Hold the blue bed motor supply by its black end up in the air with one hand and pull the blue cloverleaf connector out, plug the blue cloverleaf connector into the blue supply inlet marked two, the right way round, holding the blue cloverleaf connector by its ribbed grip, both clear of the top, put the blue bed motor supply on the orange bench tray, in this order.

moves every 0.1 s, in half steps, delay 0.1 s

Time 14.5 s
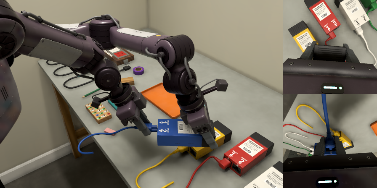C536 R498639393547588496508501600025e440533341 L545641385546589496492500400070e466581444

R489498488
R493496478
R495498469
R496498465
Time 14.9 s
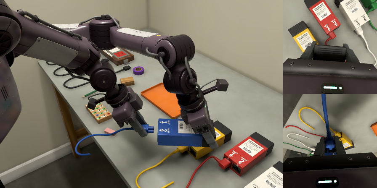C536 R496639390547588496508501600025e439532338 L545641385546589496492500400070e466581444

R499498470
R503498479 L494496500
R505498488
R505498497
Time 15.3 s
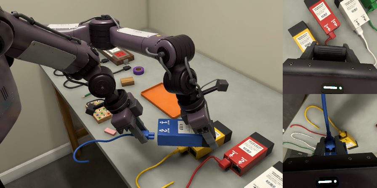C536 R497639385547588496508500600025e439531334 L545641385546589496492500400070e466581445

R501498498
R498498499
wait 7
R498498499
R500498500
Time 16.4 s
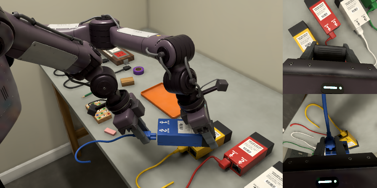C536 R498639385547588496508501600025e440531334 L545641385546589496492500400070e466581445

R503498500502498501500
R504498498
R505498497
R505498497
